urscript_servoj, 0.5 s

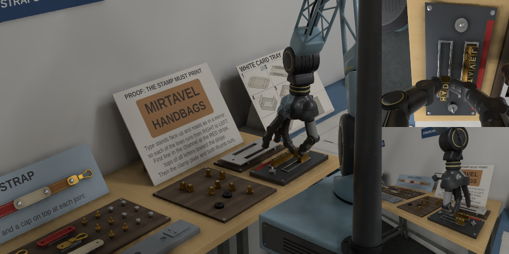R joints 50 29 17 121 -13 29 -29, 517 -318 61, 5 0 -100, 99 9 5, 6, tips 0 -16 175, 30 95 176, 0 14 177, -30 95 176. Torso joints 508. Base. Camera -606 1072 809, 71 -61 -35, -67 -74 -6
servoj([0.8686, 0.5060, 0.2901, 2.1157, -0.2192, 0.5050, -0.5111])
rq_move(244)
set_thumb([0.000, -0.016, 0.175])
set_index([0.030, 0.095, 0.176])
set_middle([0.000, 0.014, 0.177])
set_ring([-0.030, 0.095, 0.176])
set_torso([0.508])
set_base([0.000, 0.000, 0.0000])

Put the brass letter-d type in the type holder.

servoj([0.8613, 0.5475, 0.2787, 2.1196, -0.2448, 0.4623, -0.5271])
rq_move(255)
set_thumb([0.000, -0.006, 0.172])
set_middle([0.000, -0.001, 0.171])
set_base([0.000, 0.000, 0.0001])
